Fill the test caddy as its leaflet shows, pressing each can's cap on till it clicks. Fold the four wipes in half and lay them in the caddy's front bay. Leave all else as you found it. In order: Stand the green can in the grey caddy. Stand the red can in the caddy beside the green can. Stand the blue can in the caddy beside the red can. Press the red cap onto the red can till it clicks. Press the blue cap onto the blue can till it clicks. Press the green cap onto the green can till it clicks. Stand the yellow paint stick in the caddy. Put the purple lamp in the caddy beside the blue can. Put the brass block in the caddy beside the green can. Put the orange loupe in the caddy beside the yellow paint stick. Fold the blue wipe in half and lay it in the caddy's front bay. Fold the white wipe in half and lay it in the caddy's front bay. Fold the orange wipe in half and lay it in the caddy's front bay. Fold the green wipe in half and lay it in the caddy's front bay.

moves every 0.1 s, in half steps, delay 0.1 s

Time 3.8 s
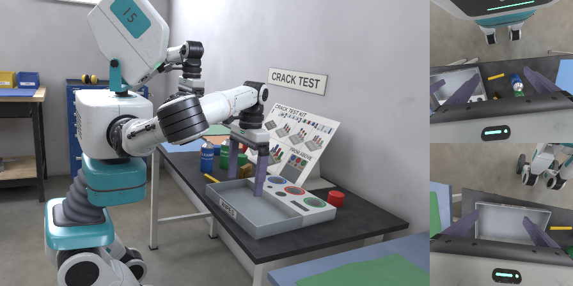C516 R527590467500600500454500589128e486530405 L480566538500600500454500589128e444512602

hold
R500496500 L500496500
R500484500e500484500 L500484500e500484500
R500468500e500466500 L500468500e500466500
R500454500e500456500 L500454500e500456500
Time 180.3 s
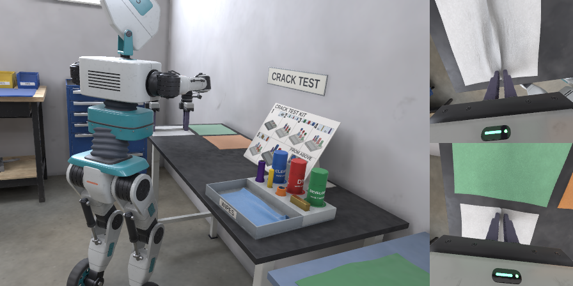C516 R463618731500600500541500409012e486538661 L416618710501600500541500409012e343533717

L498508501
R502508499498500501495 L498508501500500500495
hold
L498506504
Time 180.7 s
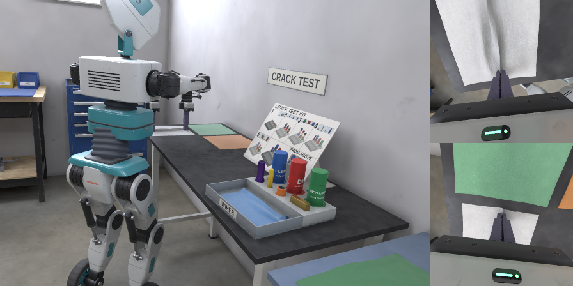C516 R463618732499600500541501409002e486538661 L416618710500600500540500409002e343533717

R500510497
L497508502
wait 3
R502498496497500500500 L497496502500498503500
R502484496497498500500 L497482502500496503500
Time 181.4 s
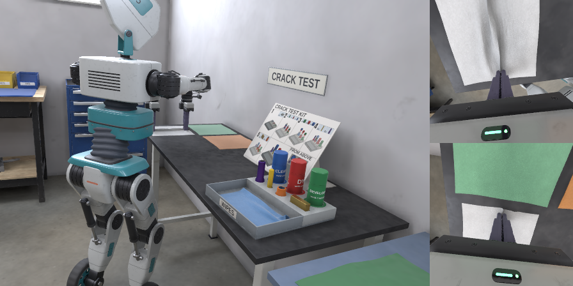C516 R463618731500600500541500409002e486538661 L416618710500600500541500409002e343533717

R500466500 L500464500
R500452500 L500452500
R500446500 L500446500
R500442500 L500442500
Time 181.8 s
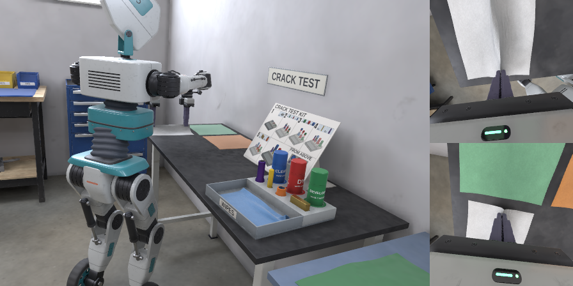C516 R463609731500600499542500409002e487533661 L416608711500600500542500409002e342528716

R500440500 L500442500
R500440500 L500442500
R500442500 L500442500
R502444499 L502444499
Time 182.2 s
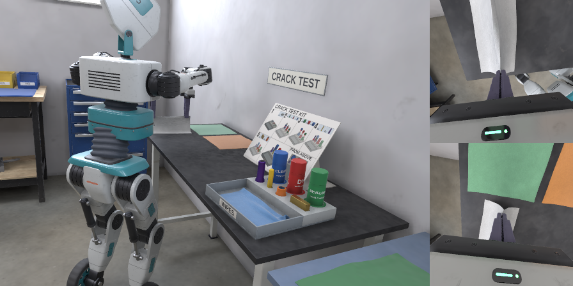C516 R463595731500600499542500409002e487527660 L416595710500600500542500409002e342523715

R507450492 L507450492
R515458483499502498500 L512458486
R523468474 L521468478500502500500
R530476467500504500500 L528476471500504500500e533478494
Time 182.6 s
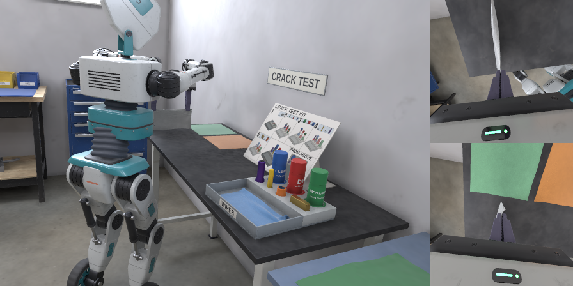C516 R466586728501600499541499409002e491521658 L419585708500600500542500409002e344518715

R536484459 L533484464
R540488453498504501500 L537488460500504500500
R540490453498504501500 L539490459
R540490453500504500500 L537490460500504500500
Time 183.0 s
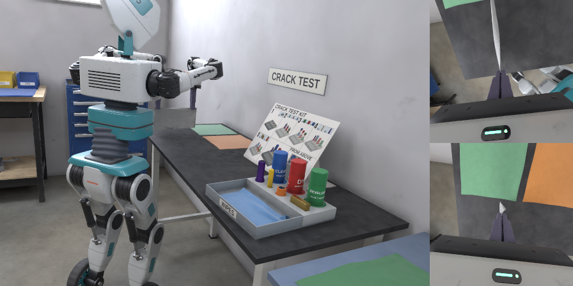C516 R474582718500600500538500408002e503519649 L427582699499600500539501408002e353515713

R540490453500504500500 L537490460500504500500
R540490453498504501500 L537490460499504498500
R540490453498504501500 L536490459499504498500
R541490452497504500500 L536488459499504498500
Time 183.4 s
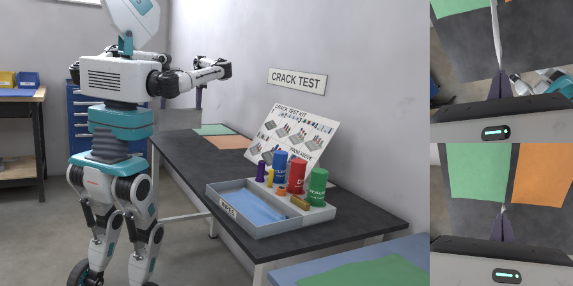C516 R483580708500600500535500407002e513518639 L435580690499600500536500407002e363513711

R540488451499504498500 L539488459500504500500
R540490453500504500500 L539490459500506500500
R540490453498504501500 L537490460
R540490453498504501500 L536490462500504500500
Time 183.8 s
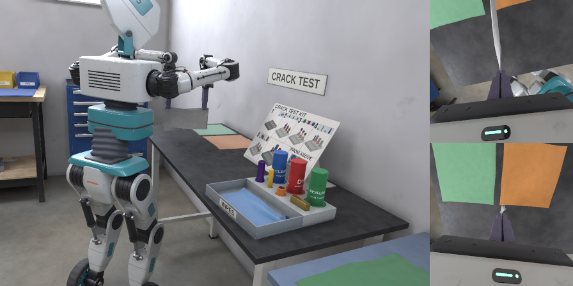C516 R492578698500600500533500406002e520518628 L444577681499600500533500406002e373511707

R535490457499504498500 L533490464500504500500
R530492464499504498500 L529492469
R523494474 L523494477499502498500
R516496482 L516496485
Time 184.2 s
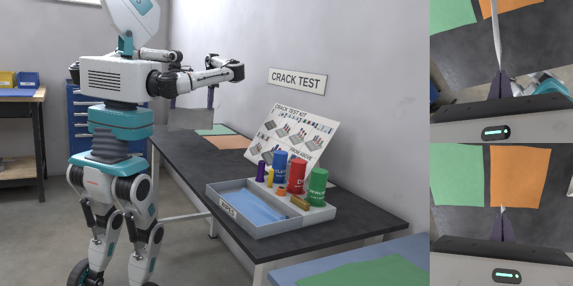C516 R499576690500600499530499405002e524518620 L450576675499600500531500405002e381510702

R508498491 L507498492
R503498498500502500500
Re499492498 L500500500
L500500500500502500500
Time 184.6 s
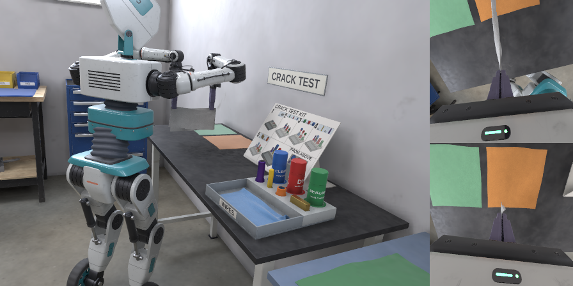C516 R500576688500600499530499404002e525518618 L451575674499600500531500405002e382510702

hold
hold
hold
hold
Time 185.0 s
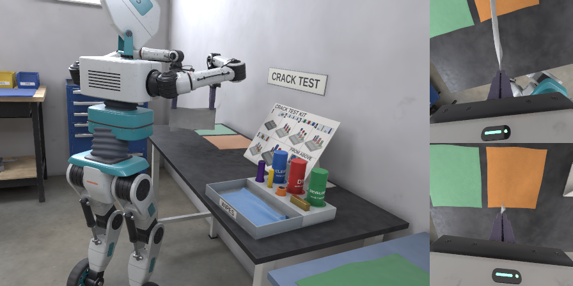C516 R500576688500600499530499405002e525517618 L451575674499600500530500405002e382510702

hold
hold
hold
hold
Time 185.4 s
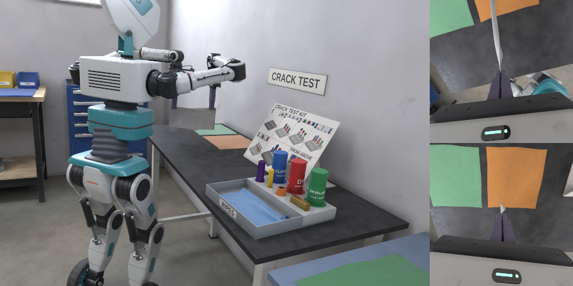C516 R500576688500600499530499405002e524517618 L451575674499600500530500405002e382510702

B495500500
B485500500
B472500500
B460500500
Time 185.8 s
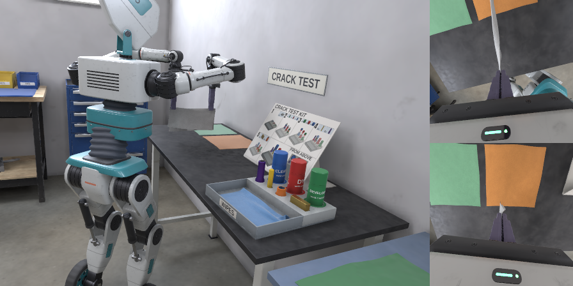C516 R498576683500600499530499405002e522517613 L449576668499600499530500405002e379510696

R498498497 B450500501
B443500501
B440500500
B440500500
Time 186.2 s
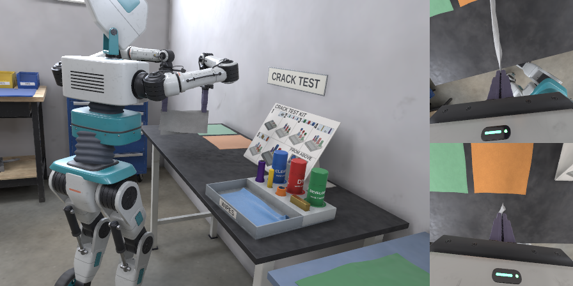C516 R488576661501600499530499405002e512517591 L439575646499600500530500405002e369510674

B444500501
B450500501
B460500500
B472500500
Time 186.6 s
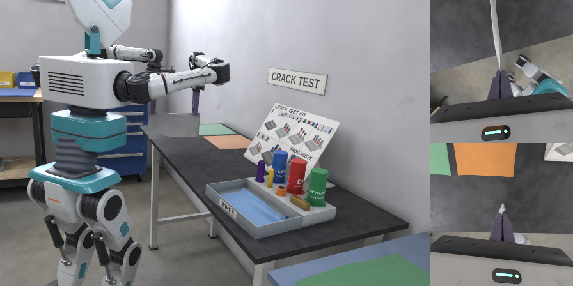C516 R478575640501600500530499405002e503518570 L429575625500600500531500405002e360510653

B485500500
B496500498
B501500493
B502500486
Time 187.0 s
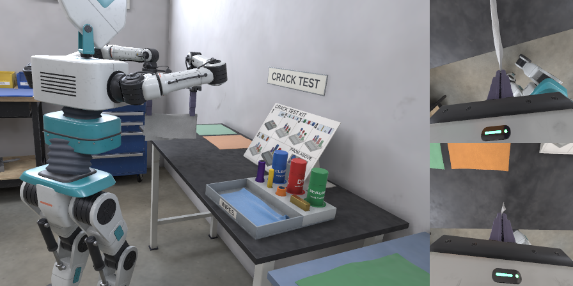C516 R478576636501600499529499404002e502517566 L429575622499600500530500405002e359510650

B500500478
B499500471
R502500499 L502500499 B499500464
R502500499 B500500457
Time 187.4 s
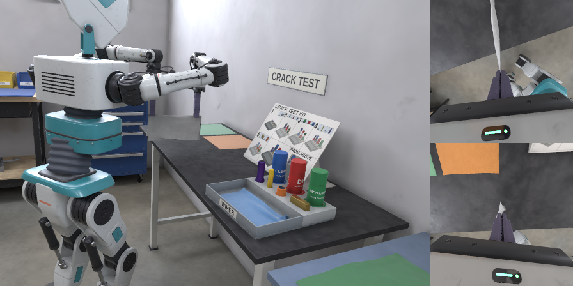C516 R485576627500600499521499402002e503518555 L434575616499600500522500402002e368510651

B500500451
B500500445
R500500497 B500500440
B500500435
